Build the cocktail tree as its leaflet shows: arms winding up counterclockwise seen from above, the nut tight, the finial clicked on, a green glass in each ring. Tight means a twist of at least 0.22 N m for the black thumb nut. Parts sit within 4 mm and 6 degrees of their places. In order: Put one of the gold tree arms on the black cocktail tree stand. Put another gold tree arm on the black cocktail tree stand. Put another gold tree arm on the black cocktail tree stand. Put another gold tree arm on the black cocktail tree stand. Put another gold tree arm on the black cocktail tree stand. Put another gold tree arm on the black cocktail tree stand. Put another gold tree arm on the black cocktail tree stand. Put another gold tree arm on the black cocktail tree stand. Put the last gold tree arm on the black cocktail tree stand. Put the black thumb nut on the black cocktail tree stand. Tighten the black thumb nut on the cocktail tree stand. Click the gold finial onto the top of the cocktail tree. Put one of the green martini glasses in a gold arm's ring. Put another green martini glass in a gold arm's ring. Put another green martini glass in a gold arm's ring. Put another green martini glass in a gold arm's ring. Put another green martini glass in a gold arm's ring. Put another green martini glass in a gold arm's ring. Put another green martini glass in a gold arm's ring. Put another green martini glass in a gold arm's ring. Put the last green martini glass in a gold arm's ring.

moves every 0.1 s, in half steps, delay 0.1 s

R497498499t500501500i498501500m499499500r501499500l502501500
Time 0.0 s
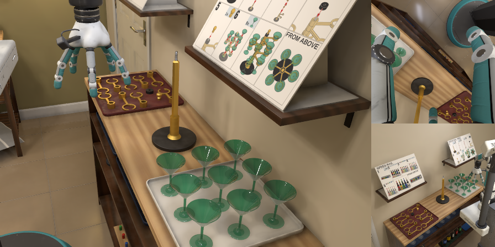C529 R443591469500600500477500597158t500410647i585472647m553573647r447573647l415472647e357482498

Rt500501499i494502501m496495501r504495501l506502501
Rt500501499i481506505m489484505r511484505l519506505
Rt500502500i481506505m489484505r511484505l519506505
Rt500504501i481506504m489484504r511484504l519506504
Rt500505501i481506502m491488502r509488502l519506502
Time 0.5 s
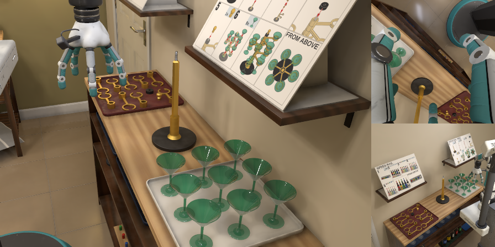C529 R443591469500600500477500597143t500412646i571477651m544561651r456561651l429477651e357482498

Rt500505500i481506501m494491500r506491500l519506501
Rt500507499i482506499m495494499r505494499l518506499
Rt500510500i486505499m496495499r504495499l514505499
Ri490503498m496495499r504495499l510503498
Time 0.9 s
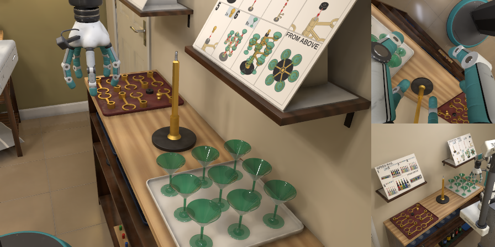C529 R443591469500600500477500597117t500419647i549484652m535548652r465548652l451484652e357482498

Rt500504500i493502497m496495498r504495498l507502497
Ri494502497m497496498r503496498l506502497
Ri495502497m497496498r503496498l505502497
Ri495502498m497496498r503496498l505502498
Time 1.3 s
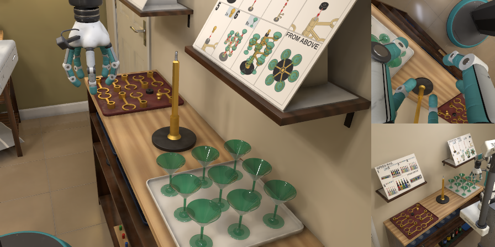C529 R443591469500600500477500597102t500426647i537488649m530542650r470542650l463488649e357482498

Ri497501498m497496497r503496497l503501498
hold
Rm499498499r501498499
R497498499
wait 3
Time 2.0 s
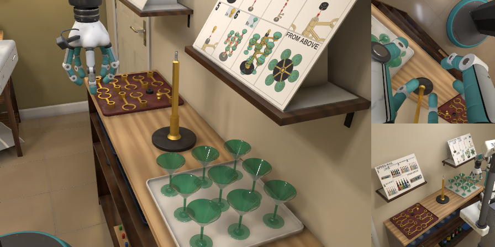C529 R443591469500600500477500597093t500426647i533489647m527536647r473536647l467489647e357482499

B500503500
B499512500
B498524500
B497536500
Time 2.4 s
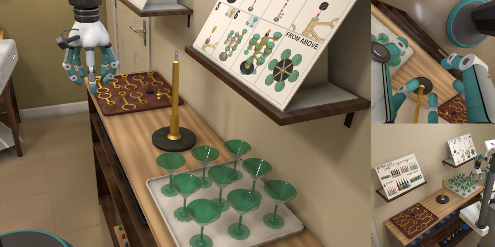C529 R442591471499600500477500597093t500426647i533489647m527536647r473536647l467489647e356482501

B496545500
B496551500
B495555500
B495556500
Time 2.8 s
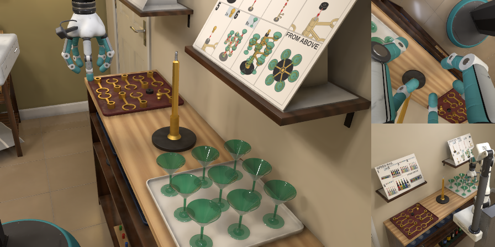C529 R435591492500600500477500597093t500426647i533489647m527536647r473536647l467489647e350482518

B496553500
B496549500
B496542500
B497533500
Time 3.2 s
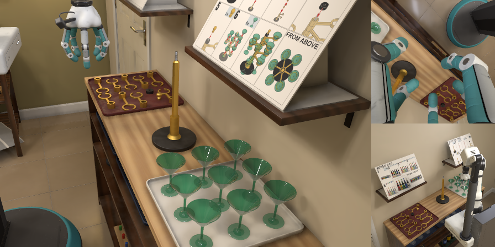C529 R428591514500600500477500597093t500426647i533489647m527536647r473536647l467489647e343482541

B499522500
B500510500
hold
hold
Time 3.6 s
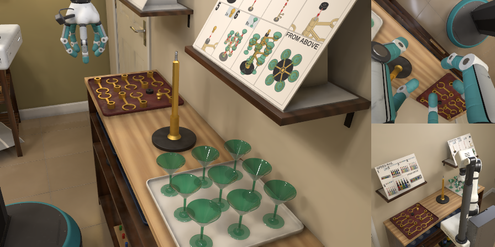C529 R425591522500600500477500597093t500426647i533489647m527536647r473536647l467489647e340482551

hold
hold
hold
hold
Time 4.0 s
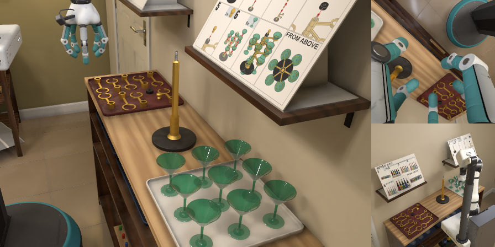C529 R426591521500600500477500597093t500426647i533489647m527536647r473536647l467489647e340482550

hold
R509512501505506496500
R518528504510514492500
R528542507516520490500
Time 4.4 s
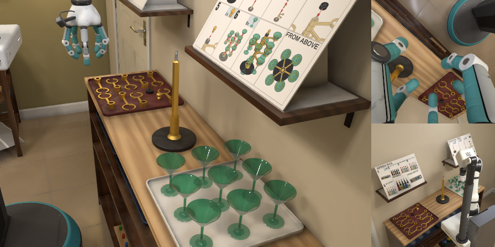C529 R427593522502600502480498598093t500426647i533489647m527536647r473536647l467489647e341482550

R533552509521524486500
R537556508522528485500
R537556508522528485500
R538556510522528485500
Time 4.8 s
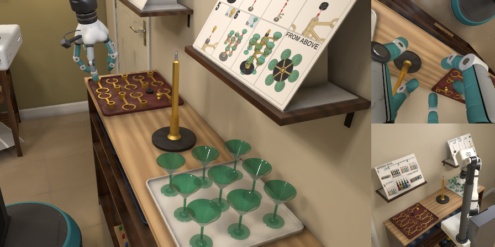C529 R435604524513598516498484599093t500426647i533489647m527536647r473536647l467489647e349484546

R538556512523530487500
R538554512521530488500
R539554509521530488500
R539552509521530488500
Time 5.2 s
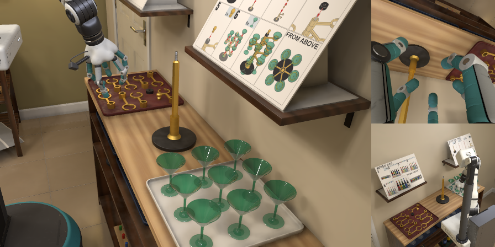C529 R445617527526593527517468593093t500426647i533489647m527536647r473536647l467489647e358489541

R539552509519530489500
R542550510520532491500
R542548510520532491500
R542548510520532491500
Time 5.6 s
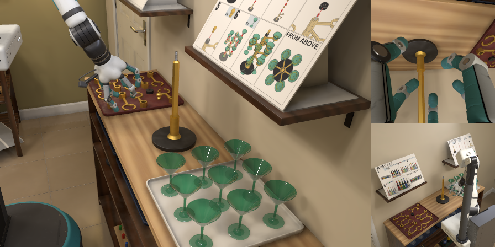C529 R455628529539586533535452581093t500426647i533489647m527536647r473536647l467489647e369496536

R540548511521532492500
R539546509521532492500
R539544509521532492500
R538544510519532493500
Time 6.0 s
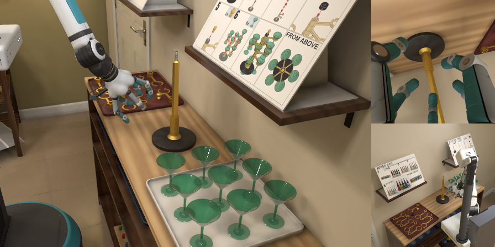C529 R465639531552578535550439562093t500426647i533489647m527536647r473536647l467489647e379504532

R538544512518532491500
R538544512520532491500
R541544513521530492500
R548542515517524494500
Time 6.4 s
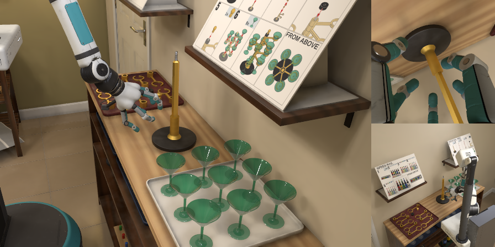C529 R474649533563570532559429539093t500426647i533489647m527536647r473536647l467489647e388514531

R550538520512518493500
R544528520507512495500
R534518517
R518506508
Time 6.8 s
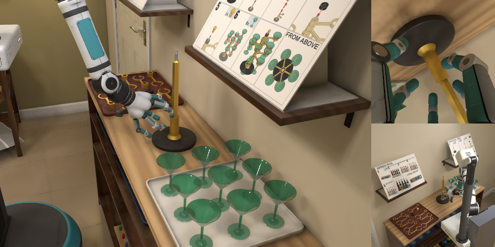C529 R484657537569566530560425526093t500426647i533489647m527536647r473536647l467489647e396524532

hold
R498498501
hold
hold
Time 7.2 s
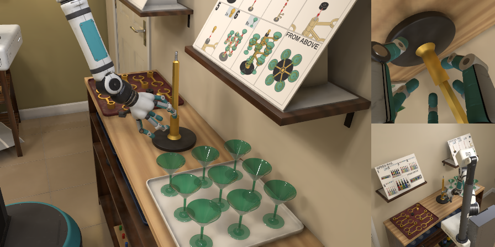C529 R486658537569566530560425526093t500426647i533489647m527536647r473536647l467489647e397526533

hold
R508500505
R521502511
R529504515
R531504516
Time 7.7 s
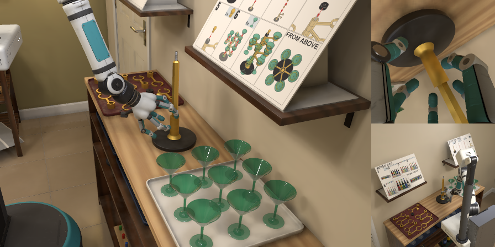C529 R488658539569566530560425526093t500426647i533489647m527536647r473536647l467489647e398528534

R533506516
R531504514
R528504513500498500500
R523504511
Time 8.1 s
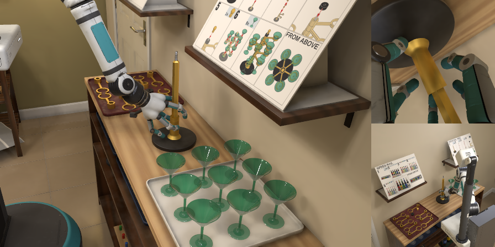C529 R496660542569566530560425526093t500426647i533489647m527536647r473536647l467489647e401532536

R511500507
Rt500497500
R501500502t500493500
hold
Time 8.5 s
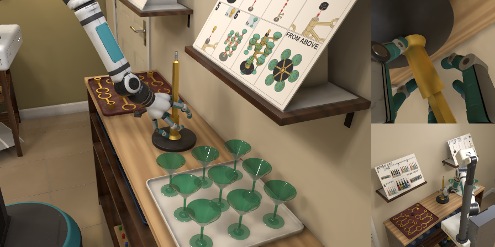C529 R499660543569566530561425527093t500426646i533489647m527536647r473536647l467489647e402533537

Rt500493500i491503500m494492500r506492500l509503500
Rt500492499i492502501m495494502r505494502l508502501
Rt500491499i492502501m495494502r505494502l508502501
Ri492502501m495494502r505494502l508502501
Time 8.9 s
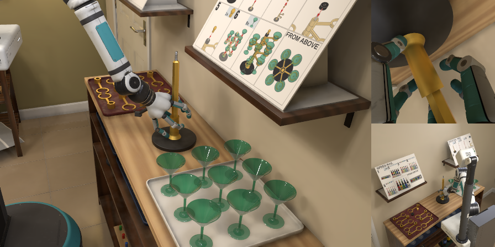C529 R499660544569566530561425527087t500424647i528491647m523532647r477532647l472491647e402533538

Rt500491497i492503500m495494501r505494501l508503500
Ri491503499m495493501r505493501l509503499
Rt500492496i489504497m495493501r505493501l511504497
Rt500493497i488504496m495493501r505493501l512504496
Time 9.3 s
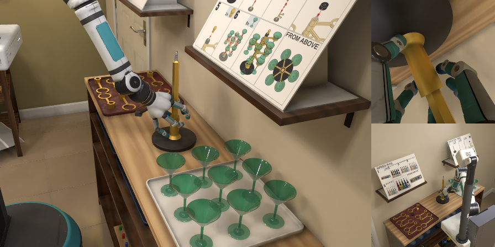C529 R500660544568566530561425527079t500423647i521493648m519526649r481526649l480493648e402533538

Ri488504495m495492499r505492499l512504495
Rt500494500i488504495m493490498r507490498l512504495
Rt500495501i488503494m493490496r507489496l512503494
Rt500498502m492490496r508490496
